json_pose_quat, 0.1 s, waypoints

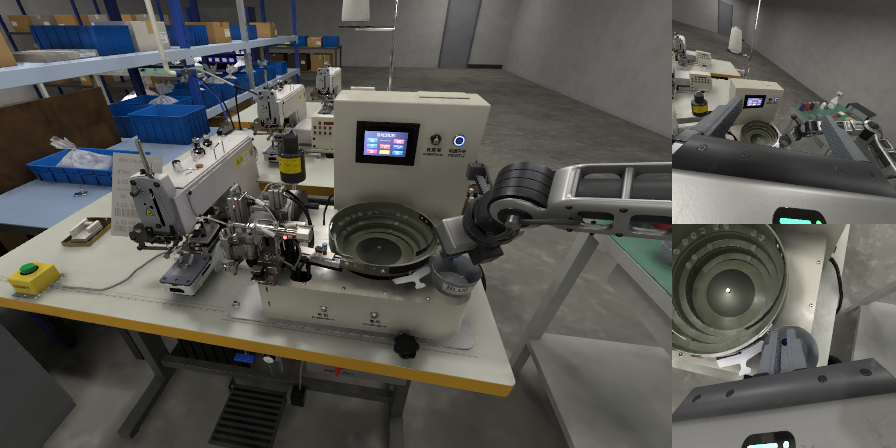R 571 -124 923, 53 12 -84, 37 -92 10, 10. L 330 207 1326, 81 -58 -7, -57 -81 10, 110. Camera 127 14 1263, 82 13 -56, 16 -99 0
{"right": {"position": [0.571, -0.124, 0.923], "rotation": [0.007, -0.940, -0.194, -0.282], "gripper": 0.010}, "left": {"position": [0.330, 0.207, 1.326], "rotation": [0.242, 0.708, -0.188, 0.637], "gripper": 0.110}}

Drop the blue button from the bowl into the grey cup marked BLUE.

{"right": {"position": [0.559, -0.135, 0.893], "rotation": [0.005, -0.940, -0.148, -0.308], "gripper": 0.009}, "left": {"position": [0.330, 0.208, 1.326], "rotation": [0.242, 0.708, -0.188, 0.636]}}
